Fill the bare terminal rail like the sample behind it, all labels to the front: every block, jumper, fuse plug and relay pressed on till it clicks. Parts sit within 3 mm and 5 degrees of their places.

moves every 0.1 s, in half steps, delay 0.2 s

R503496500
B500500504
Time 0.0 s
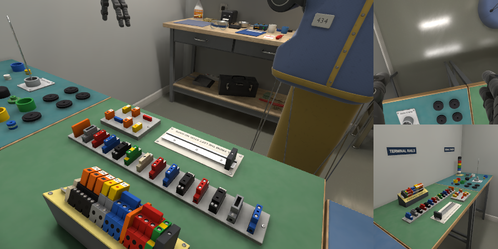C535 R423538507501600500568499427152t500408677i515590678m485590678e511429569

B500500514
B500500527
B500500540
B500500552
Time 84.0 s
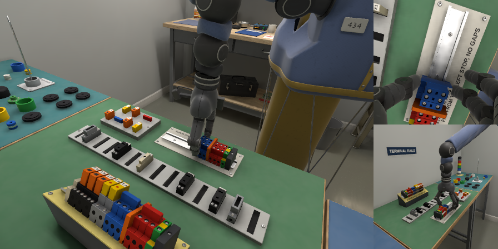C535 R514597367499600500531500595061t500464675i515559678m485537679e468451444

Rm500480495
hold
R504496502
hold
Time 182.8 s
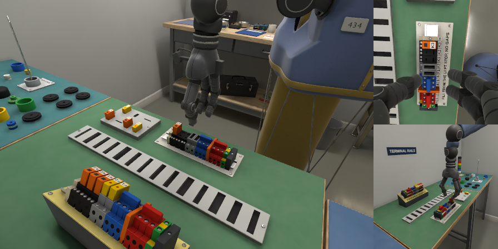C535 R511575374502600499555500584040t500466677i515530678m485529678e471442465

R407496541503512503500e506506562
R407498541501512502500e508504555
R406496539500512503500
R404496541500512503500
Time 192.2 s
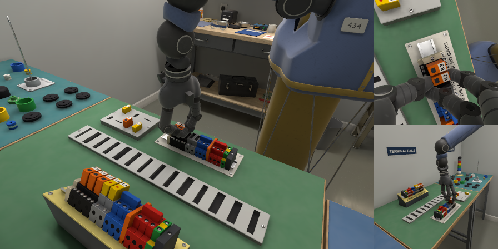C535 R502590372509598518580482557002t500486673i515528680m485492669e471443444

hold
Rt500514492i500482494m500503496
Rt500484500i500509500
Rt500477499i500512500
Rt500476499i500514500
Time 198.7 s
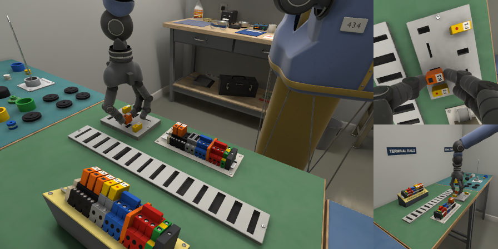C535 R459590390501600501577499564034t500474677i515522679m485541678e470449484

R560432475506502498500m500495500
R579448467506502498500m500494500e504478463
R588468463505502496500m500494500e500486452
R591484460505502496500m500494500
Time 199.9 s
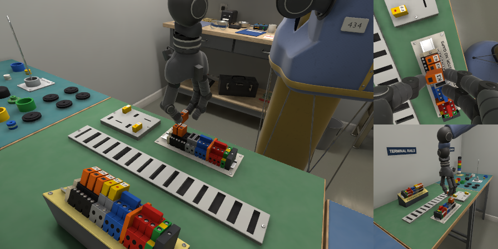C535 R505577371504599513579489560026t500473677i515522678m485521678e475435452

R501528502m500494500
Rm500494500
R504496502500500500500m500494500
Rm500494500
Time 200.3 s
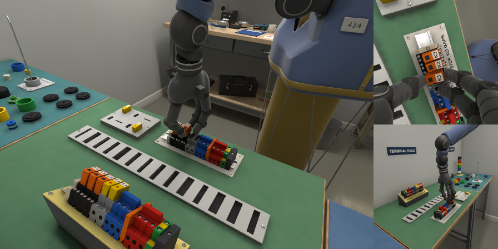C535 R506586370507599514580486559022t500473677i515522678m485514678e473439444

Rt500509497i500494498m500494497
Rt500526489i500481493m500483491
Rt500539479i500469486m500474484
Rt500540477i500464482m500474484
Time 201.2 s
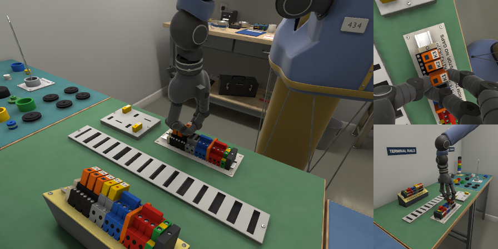C535 R507585370507599514580486559003t500483673i515526679m485491669e473439444

R500500503502500499500
R497502503503502497500
R498504501
R501504502i500455477m500488492
R504506502
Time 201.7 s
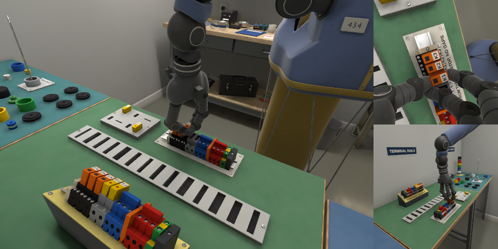C535 R506586370508598516580484558003t500483673i515526679m485491669e473439443

R504506502
R501508502
R501510502t500531483
R501514502
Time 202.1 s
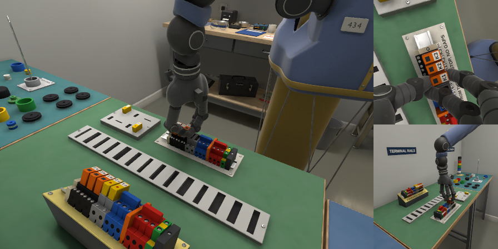C535 R506588370508598516580484558003t500483673i515526679m485491669e473440442

R501518502502500499500
R500522503t500535480i500459482
R500524503502500499500
R500524503
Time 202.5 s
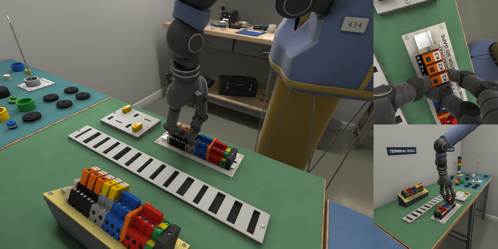C535 R506589370508598517580483558002t500484673i515526679m485491669e473440441

hold
R503508503
R505498503
R505498503
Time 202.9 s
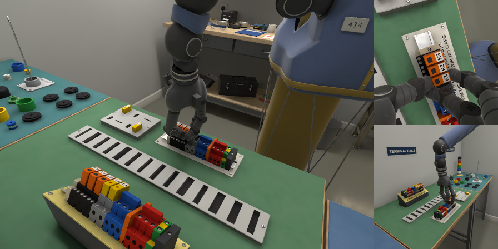C535 R505590370509598518580482558002t500486672i515528679m485492669e473441439

hold
hold
Rt500492499i500507500m500502496
Rt500481499i500511500
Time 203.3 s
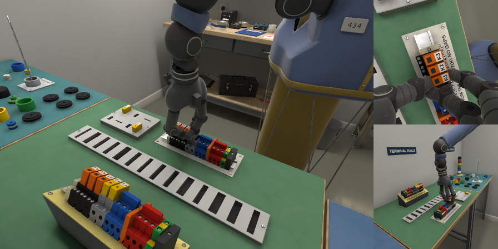C535 R506590370509598518580483558002t500485673i515528679m485492669e473440440

Rt500477499i500514500
R501498502t500486501i500510500
Rt500500503i500499500
Rt500507504i500494499
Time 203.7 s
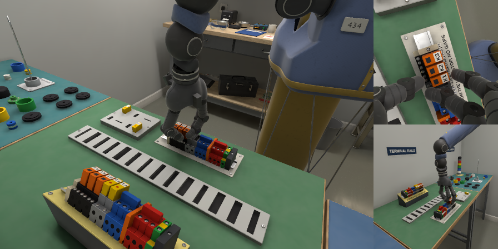C535 R506590370509598518580483558026t500467672i515538679m485494665e473441440

Ri500493499
hold
Rt500501501
hold
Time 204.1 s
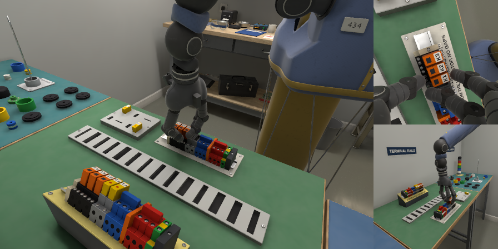C535 R506590370509598517580483558020t500471676i515534679m485494665e473441440

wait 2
R503474500t500495500i500499500m500538513
R501448502497500500500e501490533
R497424505494498502500e493500565
R486416511491496502500m500513502e494502579
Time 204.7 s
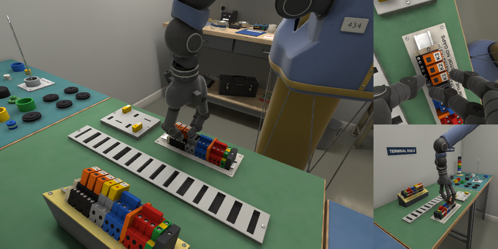C535 R506587370509598517580483558029t500470677i515533678m485509673e473440441

R462434520491496502500
R438458529493498501500
R424482533493498501500e491526582
R416494536491496502500e507498569
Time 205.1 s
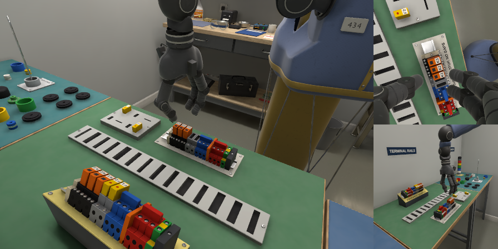C535 R500572372508599510579487561042t500467677i515532678m485531678e472439458

R413502539491496502500e510490564
R413510542491496505500e504508563
R416530539490496503500e496530559
R429552533490496503500
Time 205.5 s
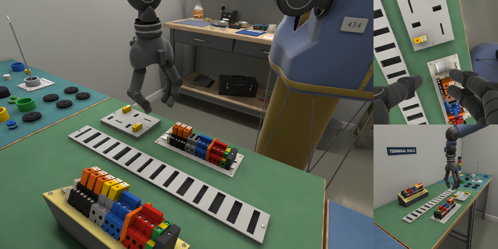C535 R481572379508600504577491563042t500467677i515532678m485531678e472440474

R452562523493498503500
R476560512495498504500
R495542504497500503500
R504518502
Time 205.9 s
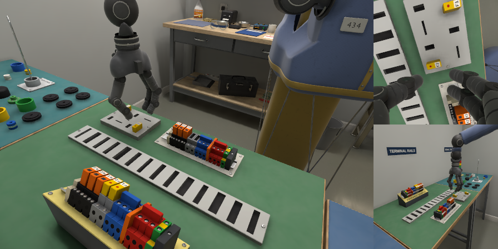C535 R468583385507600498576496565042t500467677i515532678m485531678e471447484

hold
hold
hold
R501514502
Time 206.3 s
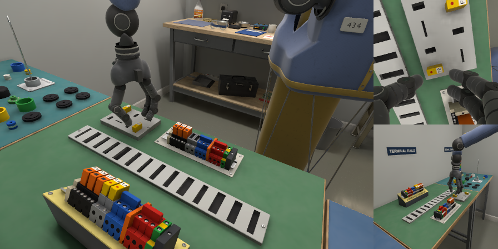C535 R468588385507600497576497565042t500467677i515532678m485531678e469451485

R501532502
R501536502498500501500
R501528502
R504514502
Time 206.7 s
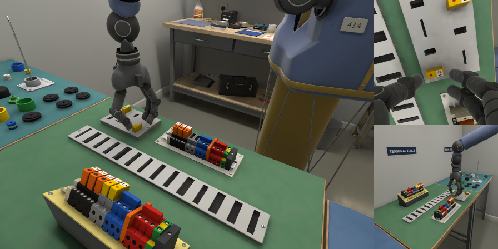C535 R467592385507600497576497565042t500467677i515532678m485531678e468453484

hold
hold
hold
Rt500507500i500490500m500489500
Rm500473492
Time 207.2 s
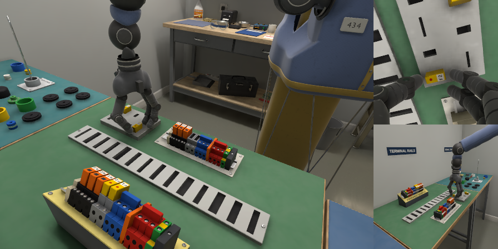C535 R468595385506600496576498565042t500467677i515532678m485531678e467456484

Rm500471489
Rm500472487
Rt500503500i500496499m500483491
Rt500504500i500494498
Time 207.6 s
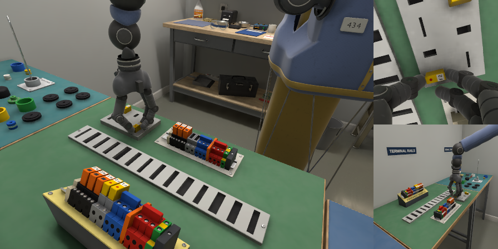C535 R467595385506600496576498565020t500472677i515524679m485506670e467456484

Rt500506500i500493498
Rt500506499i500492497
Rt500506498i500491497
Rt500506497i500489496
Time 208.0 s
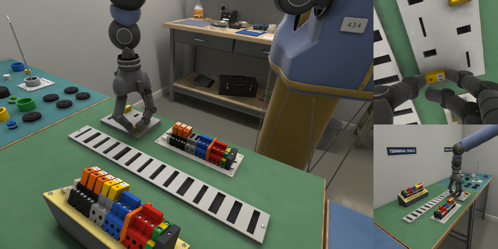C535 R467595385506600496576498565012t500474678i515524679m485493664e467456484

hold
hold
R503490500
R503484500
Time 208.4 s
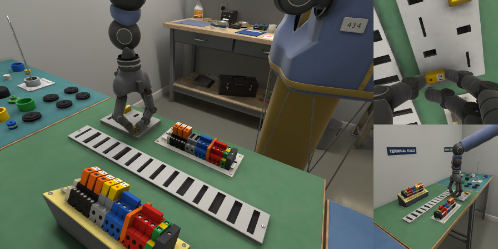C535 R467595385506600496576498565012t500474677i515523678m485493664e467456484

R501480502
R501478502
hold
R504492502
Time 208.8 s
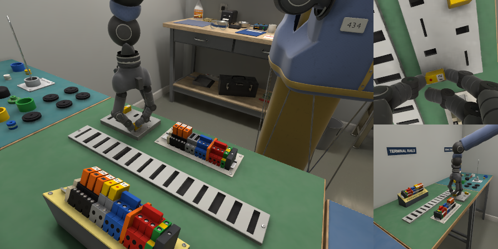C535 R467593385506600496576498565012t500474677i515523678m485493664e468454484

hold
hold
R503478500502500499500t500501500i500501500m500519514
R506456498506500498500t500501500
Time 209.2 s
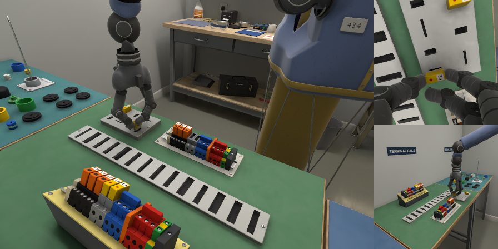C535 R467592385506600496576498565012t500474677i515523678m485493664e468453485

R519432492506500498500t500501500m500515512
R536420487506500498500m500503504
R558424477506502498500m500498501
R577442469506502498500m500500499e504474461
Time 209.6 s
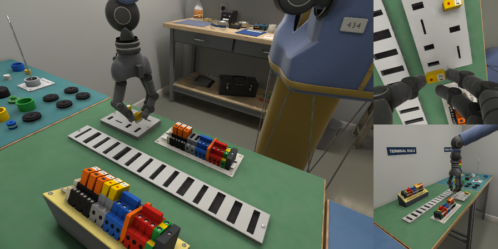C535 R470582384507600499576495565022t500473677i515525678m485511678e470449484

R588466463507500497500t500518494i500486496m500489495
R594484461507500497500t500533484i500474490m500478488
R597500461505502496500t500542476i500464484m500470483
R595510462505502496500t500537479i500461482m500479487e501486425
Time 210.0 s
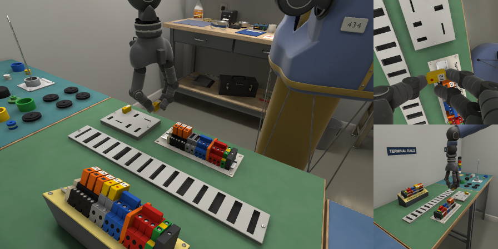C535 R486571377509600504576491564016t500477676i515526678m485505676e472442476

R589528464505500496500t500533481i500455479m500487492e516462402
R579544467505500496500t500532483e516468402
R551548480503502495500
R522546492502502496500
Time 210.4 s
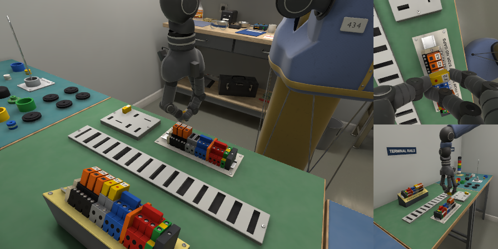C535 R505576370509599509576487563005t500483673i515530679m485491669e474436457

R504528499
hold
R504496502
hold
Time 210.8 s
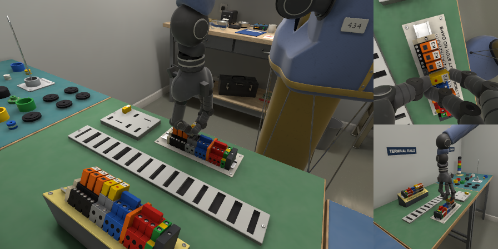C535 R510584368511599511577485562005t500483673i515530679m485491669e475436446

hold
Ri500454478
R501500502
R498502501
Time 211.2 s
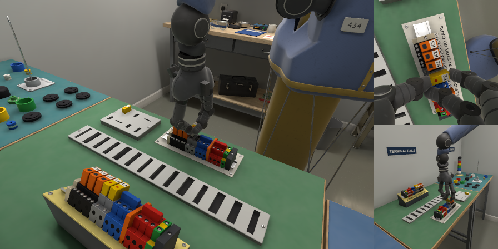C535 R510583368511599510577485562005t500483673i515530679m485491669e474436446

R498504501
R501504502
R503504500
R503504500
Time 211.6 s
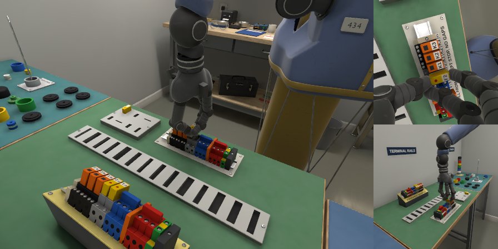C535 R509585368511599510577485562005t500483674i515529679m485491669e474437446

R501506502
R501508502t500531483i500454477
R501508502
hold
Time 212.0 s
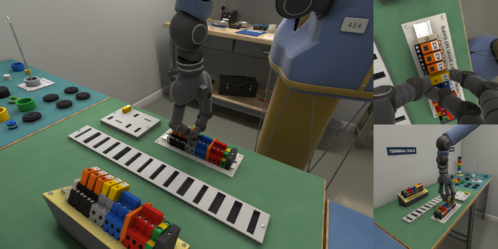C535 R509586368511599510577485562005t500483673i515529679m485491669e474438445

hold
hold
R501508502
R501514502502500499500
R501518502t500531485i500453477
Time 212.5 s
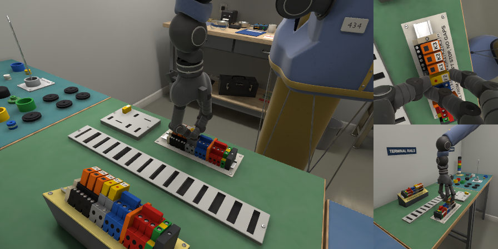C535 R509587368511599510577485562005t500483673i515529679m485491669e474438445

R501520502
R501514502t500535480i500458483
hold
R503508500
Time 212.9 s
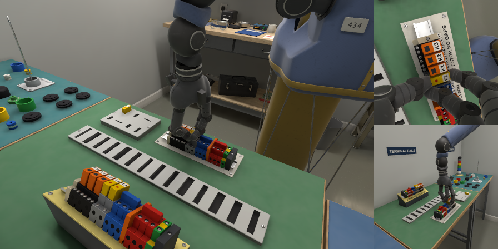C535 R509589367512599511576484562005t500483673i515530679m485491669e474439443

R504502502
R504500502500502500500
hold
hold
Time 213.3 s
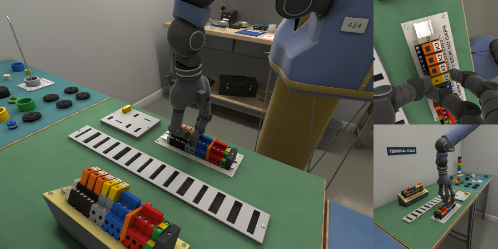C535 R509588367512599512576483562004t500484673i515531679m485491669e474439443

Rt500513493i500485496m500503496
Rt500484500i500509500
Rt500477500i500512500
Rt500475500i500514500
Rt500491501i500506500
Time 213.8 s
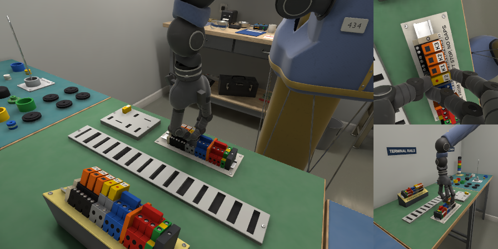C535 R509588367512599512577483562008t500483672i515532679m485494667e474439443

Rt500504502i500497499
Rt500509503i500494499
Ri500494499
hold
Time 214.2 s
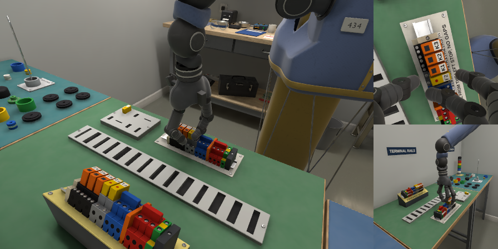C535 R509589367512599512577483562032t500464674i515542679m485494665e474439443

Rt500501501
hold
hold
R503472503t500497500i500495499m500527511
R501444504i500495500m500537513
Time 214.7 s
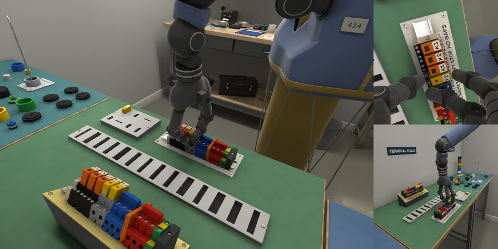C535 R509589367512599512577483562023t500470676i515537678m485494665e473439443

R496418508497498500500
R484412518496498501500i500498500
R460442537494500502500m500507501e504490582
R437480556497500503500e514478571
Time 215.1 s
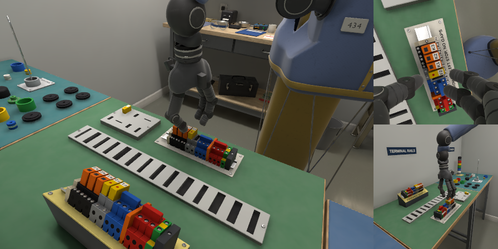C535 R508577369512599510576484563040t500467676i515532678m485527678e475435450

R421498568497498503500e526460564
R414498572495498504500e525468572
R415496573494498505500e515490580
R416496575495498504500e514498578
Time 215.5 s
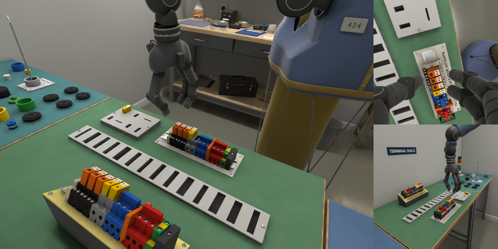C535 R493572380511599506576487564042t500467676i515532678m485531678e478429466

R416498575495500504500e517494569
R417500572497500505500
R418504571495498507500
R418514571495498504500
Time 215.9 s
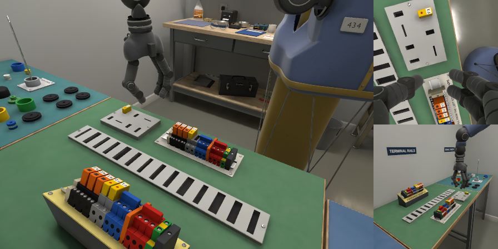C535 R475572395510600501576492564042t500467676i515532678m485531678e482426484

R423532567495498504500
R434550558495500504500
R457558539497500505500
R479554519498500504500
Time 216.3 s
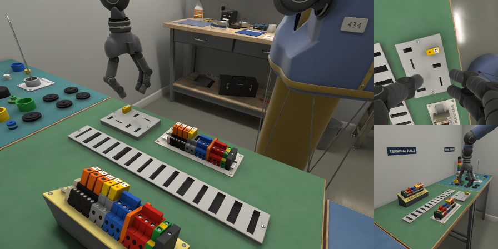C535 R457578409508600498575495566042t500467676i515532678m485531678e485426495

R498534507
R504510502
hold
hold
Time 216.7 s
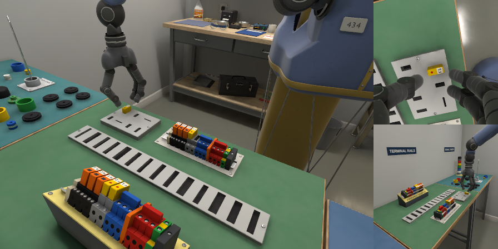C535 R453588413507600496575497566042t500467676i515532678m485531678e482432496

R503514500
R503532500
R503538500
R500530500
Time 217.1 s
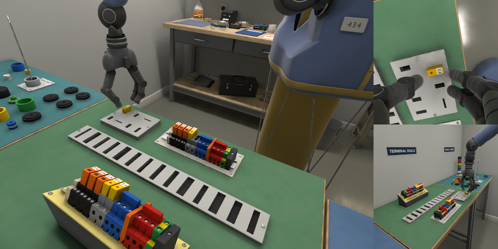C535 R453590413506600496575498566042t500467676i515532678m485531678e481432496

R501514502
hold
hold
hold
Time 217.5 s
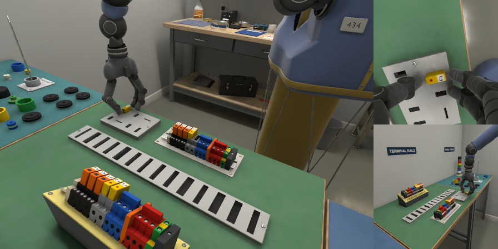C535 R453596413506600496575497566042t500467676i515532678m485531678e478437495

hold
hold
R502496499
hold
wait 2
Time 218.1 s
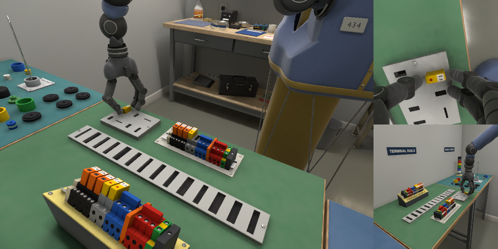C535 R453596412506600496575498566042t500467676i515532678m485531678e478437495

Rt500507500i500491500m500482500
Rm500471489
Rm500471489
Rm500475487
Rt500502501i500496500
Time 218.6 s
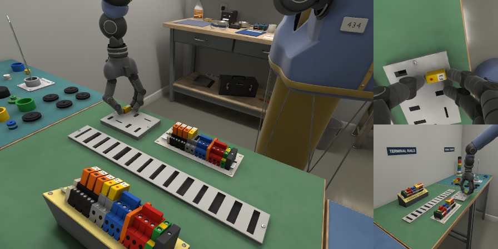C535 R453596412506600496575498566028t500472676i515526678m485518677e478437495

Rt500503500i500494499
Rt500504500i500492499
Rt500505499i500490498
Ri500489497
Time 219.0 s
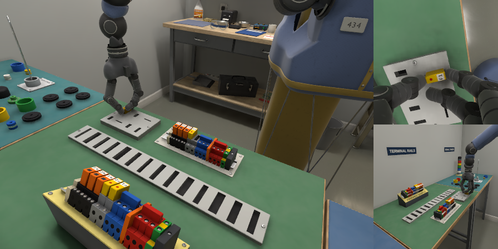C535 R453595412506600496575498566014t500473677i515524679m485494664e478437495

Rt500506498i500489496
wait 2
R503492500
R503486500
R501480502
